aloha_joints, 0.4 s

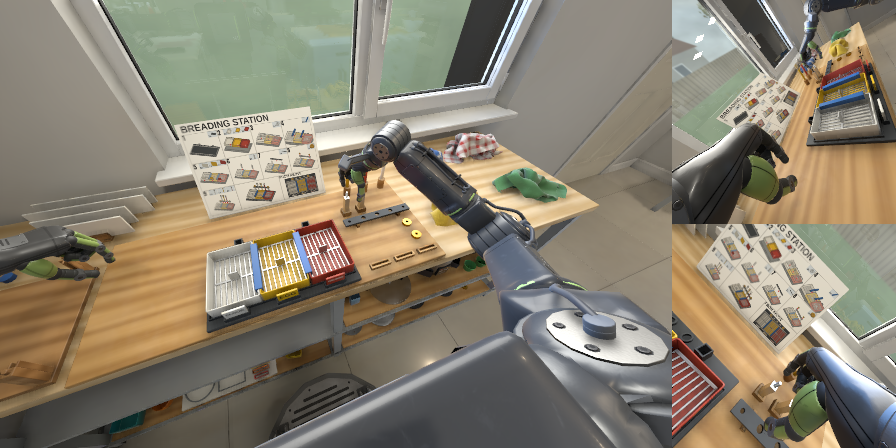R joints 50 43 -36 98 49 -81 21, 564 -249 940, -1 0 -100, 98 22 -1, 44, tips 15 6 124, 15 87 125, 6 44 74, -10 40 66, -21 39 59. L joints 107 78 -114 94 136 -47 -60, 482 336 979, 14 -21 -97, -56 79 -26, 9, tips 15 -30 125, 16 -64 125, 6 -43 74, -10 -40 66, -21 -39 60. Torso joints 405. Base. Camera 96 -27 1371, 62 -23 -75, -35 -94 0
[1.869, 1.364, -1.992, 1.649, 2.380, -0.823, -1.040, 0.09, 0.015, -0.030, 0.125, 0.016, -0.064, 0.125, 0.006, -0.043, 0.074, -0.010, -0.040, 0.066, -0.021, -0.039, 0.060, 0.868, 0.747, -0.621, 1.714, 0.853, -1.415, 0.359, 0.46, 0.015, 0.006, 0.124, 0.015, 0.087, 0.125, 0.006, 0.044, 0.074, -0.010, 0.040, 0.066, -0.021, 0.039, 0.059, 0.405, 0.000, 0.000, 0.000]

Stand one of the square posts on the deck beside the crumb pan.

[1.870, 1.365, -1.992, 1.650, 2.380, -0.823, -1.039, 0.09, 0.015, -0.030, 0.125, 0.016, -0.064, 0.125, 0.006, -0.044, 0.074, -0.010, -0.040, 0.066, -0.021, -0.039, 0.060, 0.857, 0.749, -0.607, 1.576, 0.749, -1.360, 0.430, 0.46, 0.015, 0.006, 0.124, 0.015, 0.087, 0.125, 0.006, 0.044, 0.074, -0.010, 0.040, 0.065, -0.021, 0.039, 0.059, 0.405, 0.000, 0.000, 0.000]
